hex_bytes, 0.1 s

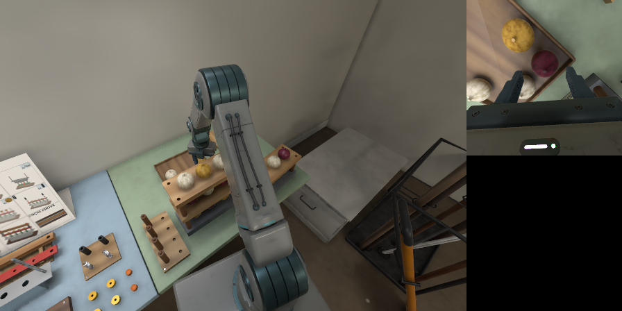R -131 686 595, 0 100 0, 99 0 -15, 66. Base. Camera 771, 0 73 68, 100 0 0

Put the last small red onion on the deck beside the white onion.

7FE7FC869800800800657800800800
